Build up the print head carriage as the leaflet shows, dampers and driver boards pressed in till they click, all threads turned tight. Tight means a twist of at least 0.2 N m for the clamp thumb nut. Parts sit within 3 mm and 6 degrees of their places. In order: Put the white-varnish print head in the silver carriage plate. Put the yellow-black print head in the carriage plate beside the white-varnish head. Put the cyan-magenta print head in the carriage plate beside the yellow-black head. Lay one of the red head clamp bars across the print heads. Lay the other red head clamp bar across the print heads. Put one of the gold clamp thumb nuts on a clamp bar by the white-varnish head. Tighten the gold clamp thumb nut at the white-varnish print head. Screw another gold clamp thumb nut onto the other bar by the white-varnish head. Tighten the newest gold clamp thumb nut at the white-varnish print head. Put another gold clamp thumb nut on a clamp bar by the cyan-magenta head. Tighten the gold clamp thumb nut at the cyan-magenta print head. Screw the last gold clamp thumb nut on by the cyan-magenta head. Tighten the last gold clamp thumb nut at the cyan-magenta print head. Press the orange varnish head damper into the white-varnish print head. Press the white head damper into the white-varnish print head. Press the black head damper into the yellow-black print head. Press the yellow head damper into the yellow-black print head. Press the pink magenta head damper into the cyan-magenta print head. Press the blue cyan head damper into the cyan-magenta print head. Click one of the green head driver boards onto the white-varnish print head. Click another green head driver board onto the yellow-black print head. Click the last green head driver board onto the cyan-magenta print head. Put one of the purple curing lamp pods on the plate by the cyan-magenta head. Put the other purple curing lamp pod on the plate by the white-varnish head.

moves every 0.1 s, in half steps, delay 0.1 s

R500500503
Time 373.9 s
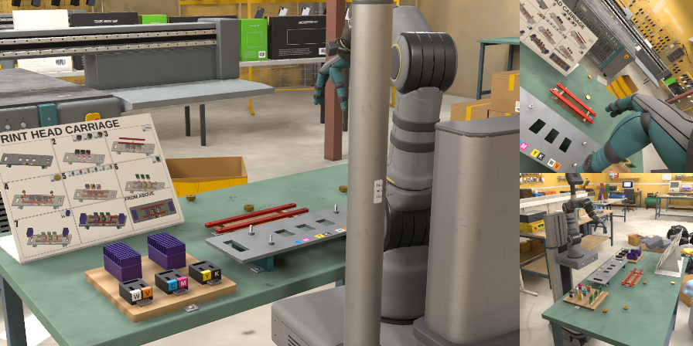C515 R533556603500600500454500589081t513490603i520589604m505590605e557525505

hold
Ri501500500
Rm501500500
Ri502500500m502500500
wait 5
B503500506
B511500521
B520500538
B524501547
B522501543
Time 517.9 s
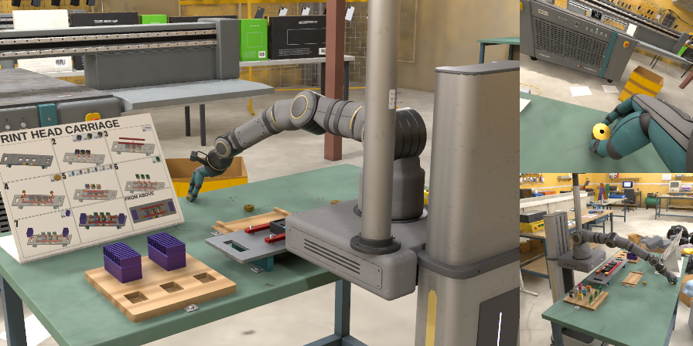C515 R445637703459591489474500597012t513522605i513557606m505537563e526566633

Rt501509497i501491497m500500498
R502498501t501514495i502486495m500500497
R502492501i502486496m500500497
R502482497t501514496m500500497
R509462484t501514496m500500497
R519446464
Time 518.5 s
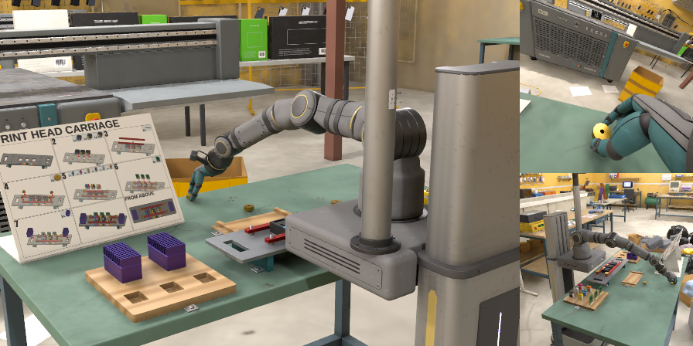C515 R445637703459591489474500596010t513523604i513556605m505537559e526565633

R539436435m500500497
R557434408
R570438387498500499500
R577442378m500500498
R580446375
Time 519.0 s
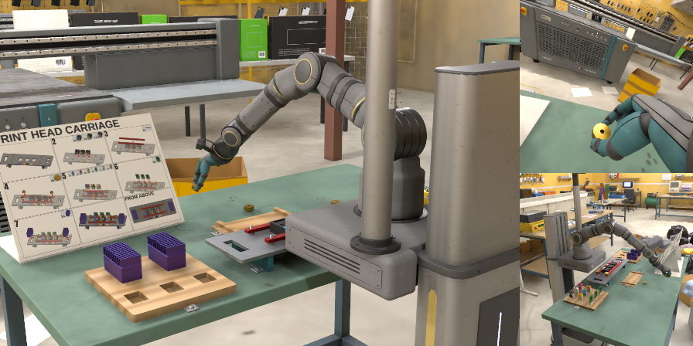C515 R452625690459591489473499596010t513523604i513556605m505537555e527540626

R577446372
R569440369m500501499
R555434368
R536424369
R512414374
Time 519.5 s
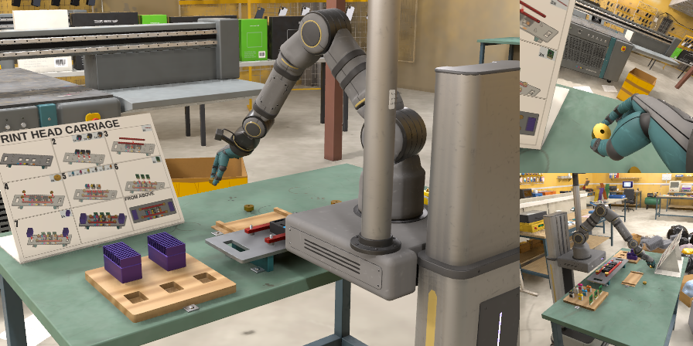C515 R466614666459591489474500596011t513523604i513556605m505538553e530517604

R485406384
R461400395
R441402413
R433408429
R437426450
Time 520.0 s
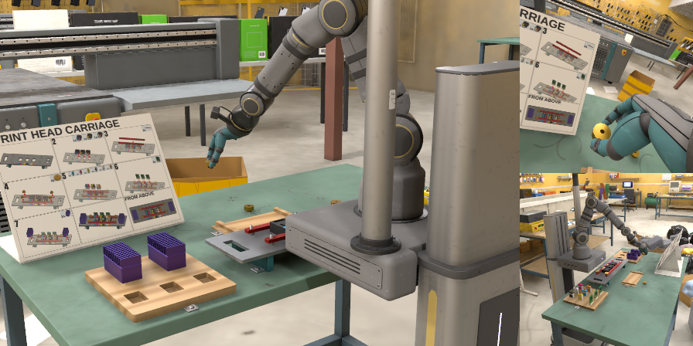C515 R463596644459591489474500597011t512523604i513556605m505538553e538507583

R449444469e505498486
R468466483
hold
R494492498
hold
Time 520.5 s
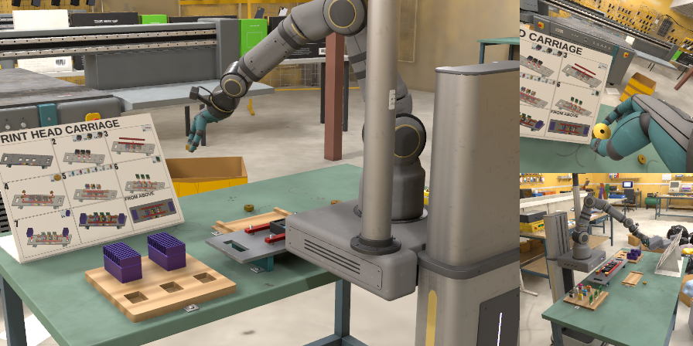C515 R454586637460591489474500596011t512523604i513556605m505538553e539506579

hold
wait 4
R502500504
hold
hold
hold
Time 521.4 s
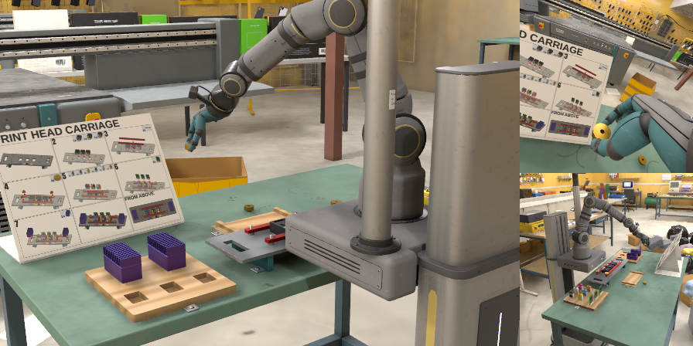C515 R454586637459591489474500596011t512523604i513556605m505538553e539506579

Rt503514497
B494494500
B484483499
B473472499
B465464499
B462461498
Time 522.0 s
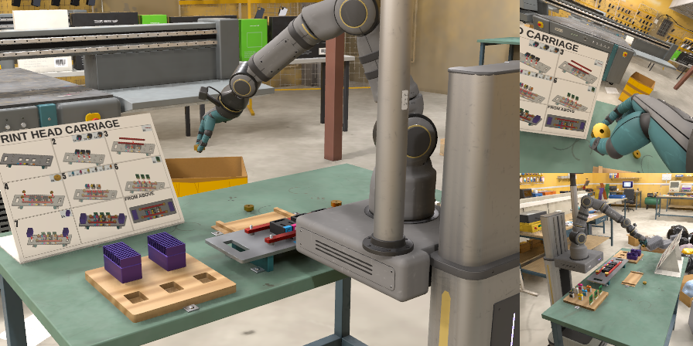C515 R462586636460591488474501596011t514523605i513556605m505538553e548506578

B464463498
B471469499
Rt500514496 B480479500
B491491500
R493502502
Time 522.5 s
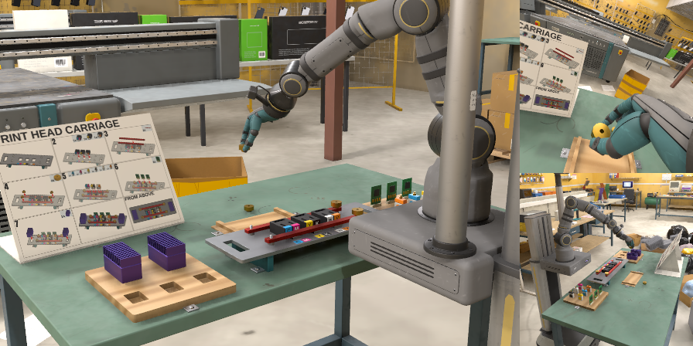C515 R487585632459591489474500597011t514523605i513556605m505538553e572506574

hold
hold
hold
hold
hold
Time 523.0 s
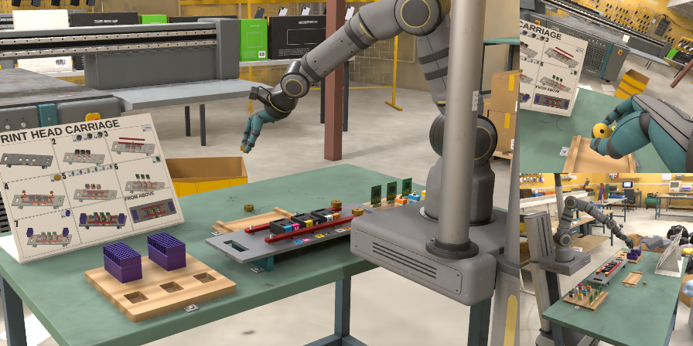C515 R487586632459591489474500597011t513524605i513556605m505538553e572506574

hold
R502506501e500506500
R502518501e500518500
R502532501e500534500
R500548503e500548500
R500562503e496558499
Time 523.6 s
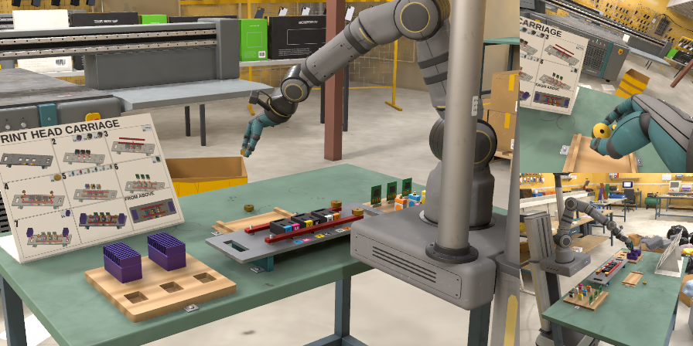C515 R487588632459591489474500597011t513524605i513556605m505538553e572509574

R500568503e494562501
R502568501e496562499
R502564501e498560499
R502560501e500560500
R502558501e500558500
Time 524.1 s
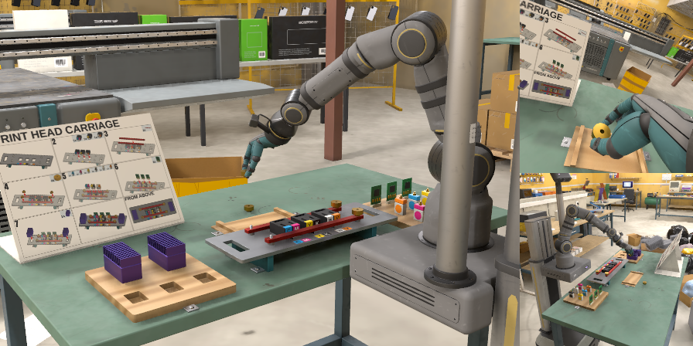C515 R487602632459591489474500597011t513524605i513556605m505538553e571520574

R502556501e500558500
R502556501e500556500
R502554501e500556500
R502556501e500556500
R502554501e500556500
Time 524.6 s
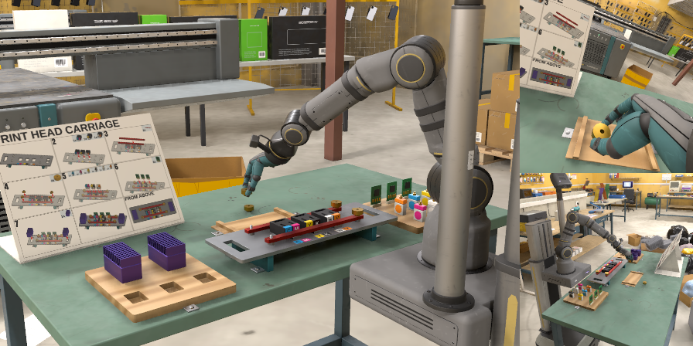C515 R487613632459591489474500597011t513524605i513556605m505538553e571531574

R502554501e502556501
R500552503e502556501
R500546503e504556501
R500536503e507548500
hold
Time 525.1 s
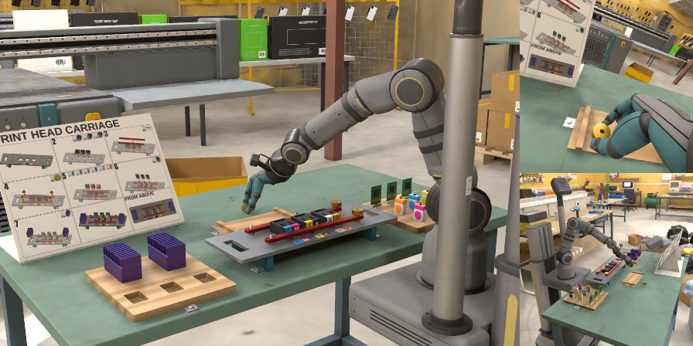C515 R487623632459591489474500597011t513524605i513556605m505538553e571542574

hold
hold
hold
R505486496
R512472487
R528460466
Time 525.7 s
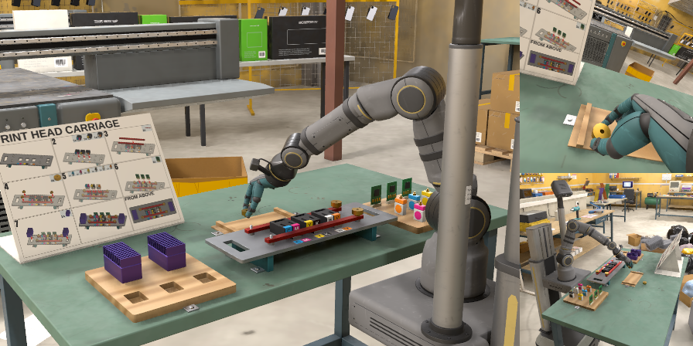C515 R487625632459591489474500597011t513524605i513556605m505538553e572546574

R544460445
R560468427
R566478417
R553482407
R531480403
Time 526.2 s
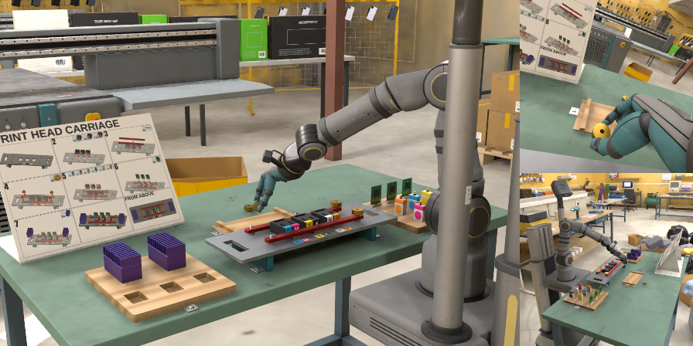C515 R494618623459591489474501597011t513524605i513556605m505538553e590543578

R494480412502498501500
R464486428
R449500449
R451514463
R466520479
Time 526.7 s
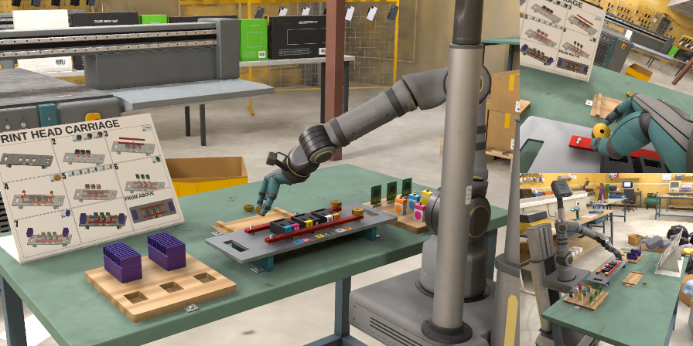C515 R495615606459591489474500596011t513524605i513556605m505538553e595543580

R483520490
R494512498
hold
hold
hold
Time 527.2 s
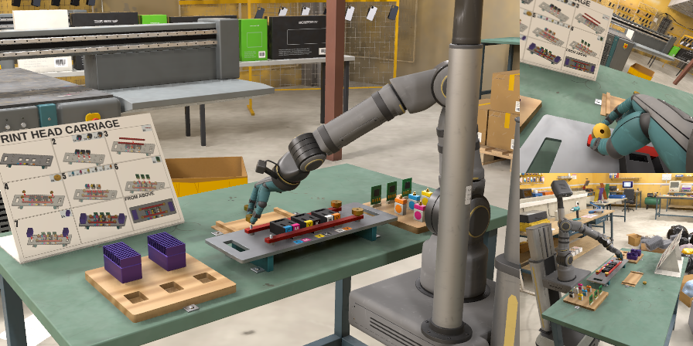C515 R490619603459591489473500596011t513524605i513556605m505538553e589543576

R500500503498500499500
R500502503
R499504502497500498500
R499506502497500498500
R500510503
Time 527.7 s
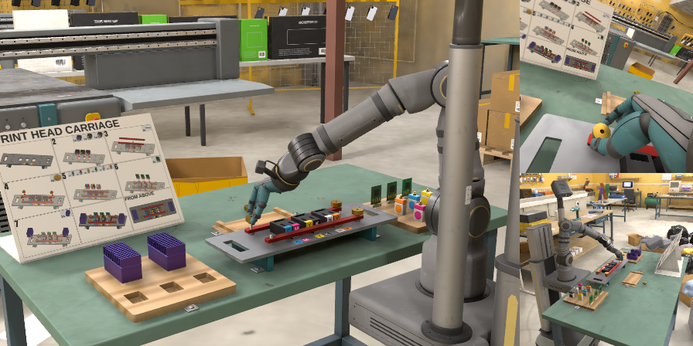C515 R490619603460591488473501596011t513524605i513556605m505538553e588543575

R500512503
R500512503
hold
hold
hold
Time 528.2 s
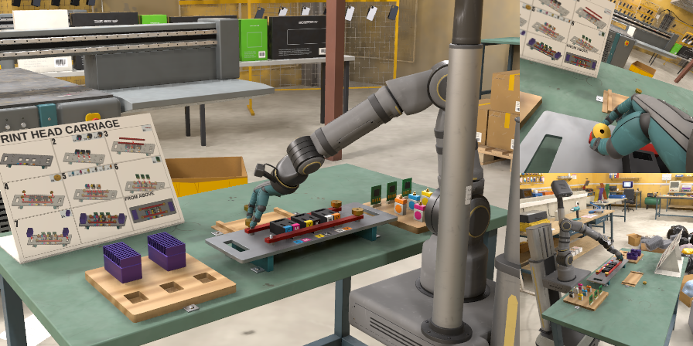C515 R490621603460591487473502596011t513524605i513556605m505538553e587543575

R502500501
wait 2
Rt502510497i501489497
R502498501t500503499i500496499
Rt500499500i500501500
R500498500500498497500t500499500i500501500
R500496500506490489500t500498500i500502500
R497492500511482478500t500498500i500502500
R496488499515474471500t500494500i500505500m500500501
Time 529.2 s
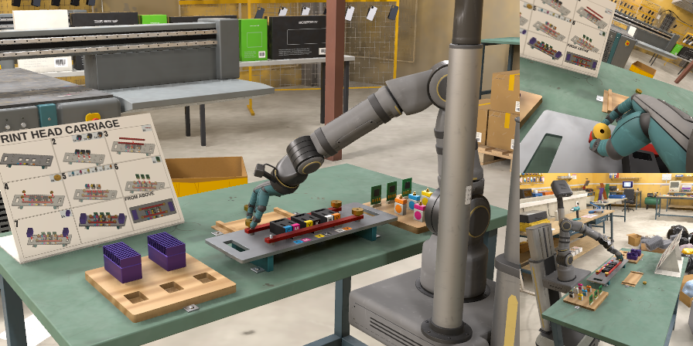C515 R490621603461591487473502596013t513522605i513558605m505538553e587543574

R496484499517470468500t500494500i500506500m500499505
R496484499518468466500i500503500m500500505
R496484499519468464500i500501500m500500505
R496484499518468463500m500500505
R496486499517470465500
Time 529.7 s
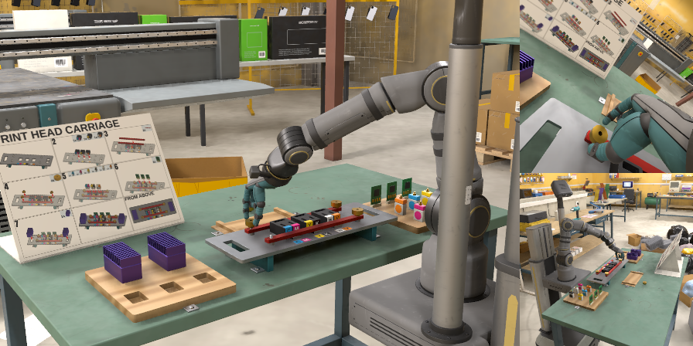C515 R490619603484598493454499589022t513516605i513564605m505537558e583543572

R497490500511478476500
hold
hold
R502498501501498498500
hold
